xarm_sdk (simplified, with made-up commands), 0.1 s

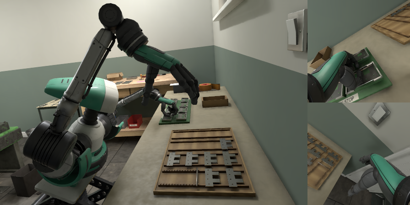R 554 -350 1174, -1 0 -100, 100 0 -1, 96, tips 15 -12 123, 21 106 124, 4 106 125, -13 107 122, -28 104 102. L 460 409 872, 14 -19 -97, -99 2 -15, 3, tips 18 -34 106, 18 -60 108, 7 -43 74, -10 -41 64, -21 -39 59. Base. Camera 621 -866 1304, -19 95 -25, 98 17 -13
right.set_servo_cartesian([554.0, -350.1, 1174.1, -179.5, -0.1, 90.0])
right.set_gripper_position(850)
right.move_thumb(15.0, -12.0, 123.1)
right.move_index(21.1, 105.6, 124.2)
right.move_middle(4.0, 106.3, 125.3)
right.move_ring(-12.5, 106.7, 121.6)
right.move_little(-28.1, 104.4, 102.2)
left.set_servo_cartesian([459.5, 409.3, 872.3, -171.2, -10.4, -92.9])
left.set_gripper_position(23)
left.move_thumb(17.7, -34.1, 106.2)
left.move_index(18.2, -59.9, 108.0)
left.move_middle(6.7, -43.5, 74.1)
left.move_ring(-9.7, -41.3, 64.3)
left.move_little(-21.3, -39.0, 59.5)
base.move(0.0, 0.0, 0.0)

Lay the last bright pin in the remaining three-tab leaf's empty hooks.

right.set_servo_cartesian([554.0, -350.3, 1174.1, -179.5, -0.1, 90.0])
left.set_servo_cartesian([459.6, 409.3, 877.6, -171.1, -10.3, -93.0])
left.move_thumb(17.8, -33.9, 106.2)
left.move_index(18.2, -59.8, 107.9)
left.move_middle(6.6, -43.6, 74.0)
left.move_ring(-9.7, -40.8, 65.4)
left.move_little(-21.2, -39.1, 59.0)
